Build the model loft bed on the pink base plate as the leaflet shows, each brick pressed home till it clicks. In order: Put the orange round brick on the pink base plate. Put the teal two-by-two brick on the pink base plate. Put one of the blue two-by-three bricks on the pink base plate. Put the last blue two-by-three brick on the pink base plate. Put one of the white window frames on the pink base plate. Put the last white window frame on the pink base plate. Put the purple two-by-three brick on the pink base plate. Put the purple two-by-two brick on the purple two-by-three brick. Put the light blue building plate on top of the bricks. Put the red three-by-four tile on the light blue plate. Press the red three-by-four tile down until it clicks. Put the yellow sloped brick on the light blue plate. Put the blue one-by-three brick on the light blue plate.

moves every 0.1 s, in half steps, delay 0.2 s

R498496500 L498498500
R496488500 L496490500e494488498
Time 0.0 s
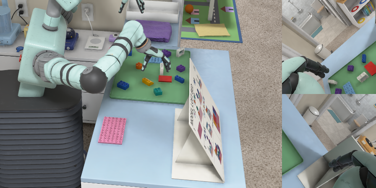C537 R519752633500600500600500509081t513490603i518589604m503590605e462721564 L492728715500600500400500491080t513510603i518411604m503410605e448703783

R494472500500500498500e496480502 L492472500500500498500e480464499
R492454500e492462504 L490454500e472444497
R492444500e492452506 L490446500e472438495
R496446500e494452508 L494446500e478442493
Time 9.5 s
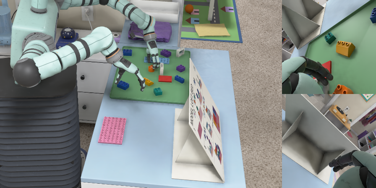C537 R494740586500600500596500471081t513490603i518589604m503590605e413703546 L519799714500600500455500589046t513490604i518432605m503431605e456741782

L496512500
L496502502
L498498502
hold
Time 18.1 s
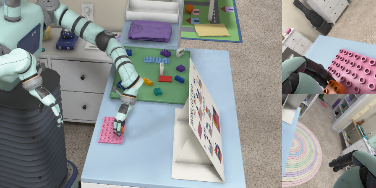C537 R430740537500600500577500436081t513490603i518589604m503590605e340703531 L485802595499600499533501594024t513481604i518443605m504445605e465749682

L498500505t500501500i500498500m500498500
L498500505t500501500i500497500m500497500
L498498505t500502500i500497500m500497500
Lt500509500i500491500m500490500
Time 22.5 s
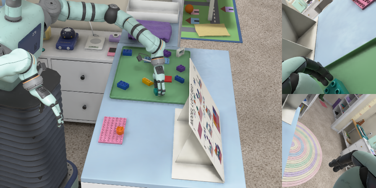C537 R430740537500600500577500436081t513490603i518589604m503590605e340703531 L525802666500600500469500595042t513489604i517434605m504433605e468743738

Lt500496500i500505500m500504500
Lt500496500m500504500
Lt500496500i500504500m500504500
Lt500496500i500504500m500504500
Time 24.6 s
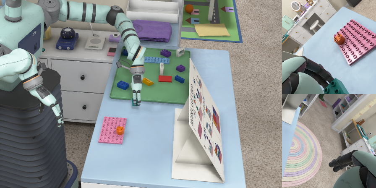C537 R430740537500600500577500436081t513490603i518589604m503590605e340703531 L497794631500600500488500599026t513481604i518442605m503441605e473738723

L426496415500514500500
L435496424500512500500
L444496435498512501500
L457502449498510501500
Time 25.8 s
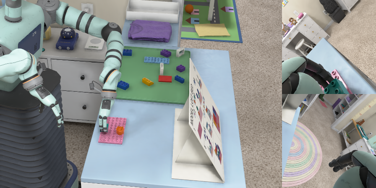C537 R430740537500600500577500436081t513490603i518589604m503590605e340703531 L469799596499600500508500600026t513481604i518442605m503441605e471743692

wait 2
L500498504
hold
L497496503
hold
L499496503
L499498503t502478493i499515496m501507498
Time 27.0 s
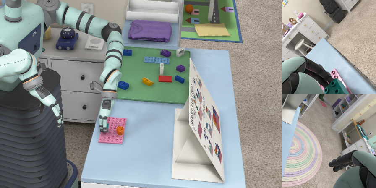C537 R430740537500600500577500436081t513490603i518589604m503590605e340703531 L469799597498600500508500600026t513480604i517442605m504441605e471744692

L499502503
L498500501
L496502502
L497506503
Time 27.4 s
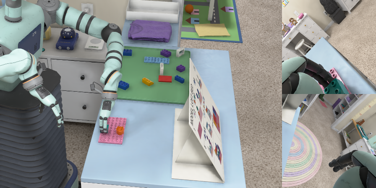C537 R430740537500600500577500436081t513490603i518589604m503590605e340703531 L469801597498600499508501600026t513481604i518442605m504441605e470745692

L499510503
L499516503
L497520503
L497518503
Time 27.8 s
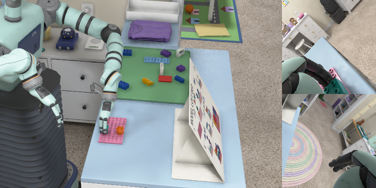C537 R430740537500600500577500436081t513490603i518589604m503590605e340703531 L469802597498600499508501600026t513481604i518442605m504442605e470746692

L499518503
hold
hold
L499512503t501488497i500507498m500503499
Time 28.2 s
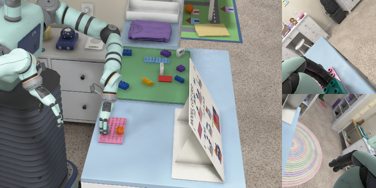C537 R430740537500600500577500436081t513490603i518589604m503590605e340703531 L469802596498600498508502600026t512481604i517443605m504442604e470746692

L499506503500500500500t500499500i500500501m500500501
L499504503t500501500i500499500m500499500
L499500503t500501500i500498500m500498500
Lt500502500i500498500m500498500
L497496503t500502500i500497500m500497500
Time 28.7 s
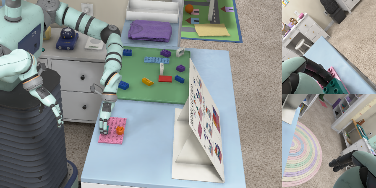C537 R430740537500600500577500436081t513490603i518589604m503590605e340703531 L469802596498600499508502600028t512483604i518442605m504441605e470746692

Lt500508500i500492500m500492500
L497494503i500492500
L499484507t500505500m500494500
L500472515500496500500
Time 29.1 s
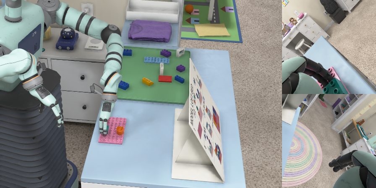C537 R430740537500600500577500436081t513490603i518589604m503590605e340703531 L469802597498600499508501600038t512487604i518436605m504436605e470746692

L503464540500488500500m499499501
L505464568500480500500
L510478599500472500500
L512492622503466501500
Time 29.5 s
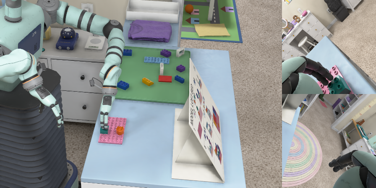C537 R430740537500600500577500436081t513490603i518589604m503590605e340703531 L470796605499600498499502600046t512490604i518432605m503431605e473741702

L512498633503462501500
L513498635503462501500
L513498635503462501500
L513500635503462501500
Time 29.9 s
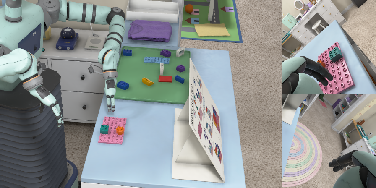C537 R430740537500600500577500436081t513490603i518589604m503590605e340703531 L473795629499600498475501597046t512490604i518432605m503431605e473739721

L513500635503462501500
L513500635503460501500
L513498635503460501500e434456596
L514500637503462503500
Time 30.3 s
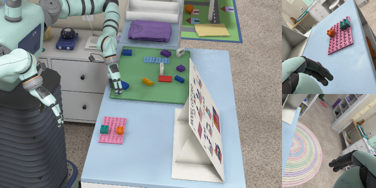C537 R430740537500600500577500436081t513490603i518589604m503590605e340703531 L476795658500600499448501586046t512490604i518432605m503431605e465735748

L513500635503462503500
L513500635503460501500
L515498634503460501500
L514498632503462501500
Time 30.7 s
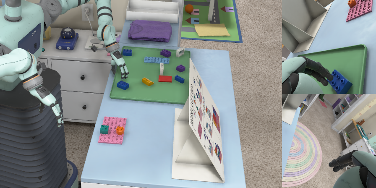C537 R430740537500600500577500436081t513490603i518589604m503590605e340703531 L480795687499600500425499567046t512490604i518432605m503431605e449725768

L514498632503462501500
L514498632503462501500
L512498628503462501500
L511498620503464501500
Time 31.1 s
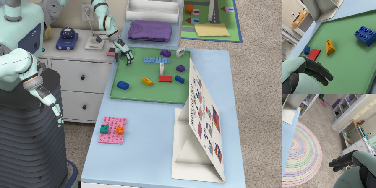C537 R430740537500600500577500436081t513490603i518589604m503590605e340703531 L484795717498600500409498542046t512490604i518432605m503431605e431711778

L511498605501470502500
L509498586501474502500
L507498567503480501500
L504500551503486501500
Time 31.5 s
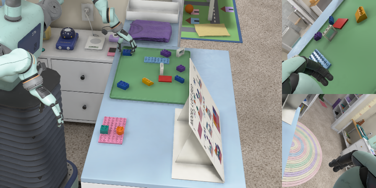C537 R430740537500600500577500436081t513490603i518589604m503590605e340703531 L487795742497600500402497518046t512490604i518432605m503431605e421702779

L502504532502490499500
L500510515
L498508505500498500500
hold
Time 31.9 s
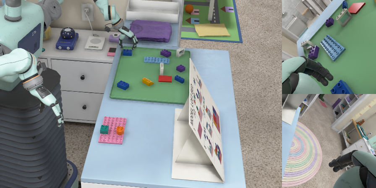C537 R430740537500600500577500436081t513490603i518589604m503590605e340703531 L488796752497600500400497508046t512490604i518432605m503431605e420700779

hold
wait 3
L499496498
hold
hold
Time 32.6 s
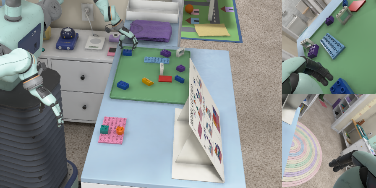C537 R430740537500600500577500436081t513490603i518589604m503590605e340703531 L488797752496600500400496507046t512490604i518432605m503431605e420700779

L497498499
hold
Lt500502500i500497500m500498500
Lt500508500i500491500m500492500
Li500492500
hold
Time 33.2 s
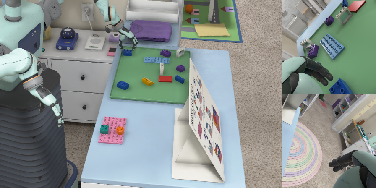C537 R430740537500600500577500436081t513490603i518589604m503590605e340703531 L488797751496600500400496507050t512492604i518429605m503429606e420701779

hold
hold
L498498501
L498506501
L498516501
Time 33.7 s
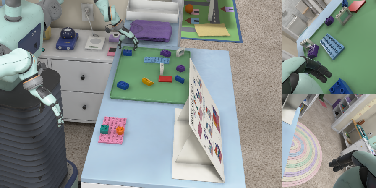C537 R430740537500600500577500436081t513490603i518589604m503590605e340703531 L488797751496600500400496507062t512498604i518424605m503424605e420701779

L498520501
L498518501
L498510501
hold
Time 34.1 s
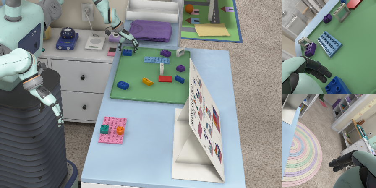C537 R430740537500600500577500436081t513490603i518589604m503590605e340703531 L488801752496600500400496507062t512498604i518424605m503424605e421703779

hold
hold
Lt501494500i500505500m500505500
hold
Lt500494500i500505500
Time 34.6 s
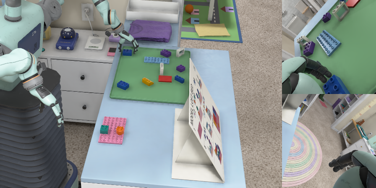C537 R430740537500600500577500436081t513490603i518589604m503590605e340703531 L488802752496600500400496507060t512498604i518424605m503424605e422704779

Lt500494500i500505500m500505500
Lt500495500i500505500m500505500
Lt500495500i500505500m500505500
Lt500500501i500505500m500505500
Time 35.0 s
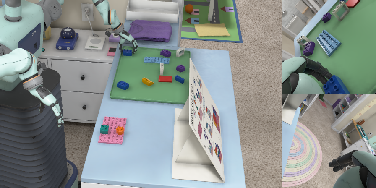C537 R430740537500600500577500436081t513490603i518589604m503590605e340703531 L488802752496600500400496507046t513490604i518431605m503431606e422704779

Lt500496500i500503500m500501500
Lt501485498i500508499m500504499
Lt502474495i500513498m501506498
L497490497t502473494i500515497m501508498
L497478493t502473494i499518497m500510498
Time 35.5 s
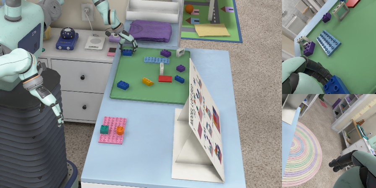C537 R430740537500600500577500436081t513490603i518589604m503590605e340703531 L488802752496600500400496507044t513490605i518433605m503433606e422704779

L495466476500508500500m500511498
L493456446500522500500
L490460415500534500500t502473493
L486478388500542500500
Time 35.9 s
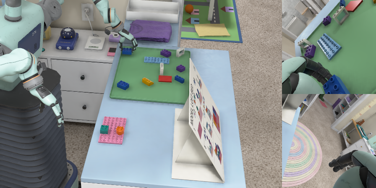C537 R430740537500600500577500436081t513490603i518589604m503590605e340703531 L487797747496600501401496512042t513488605i517434605m503434605e420701779

L485492371498542501500
L486496368498538501500
L485498366498534501500e569560486
L485498366497528499500e579566475
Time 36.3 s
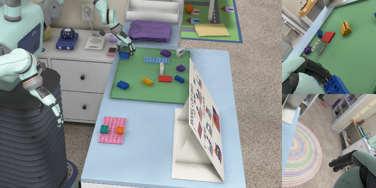C537 R430740537500600500577500436081t513490603i518589604m503590605e340703531 L485793726497600502408496538042t513488604i517434606m503434606e425705779

L485496366499520498500e588570462
L483496367500512500500
L485496366500508500500
L486496368497502499500
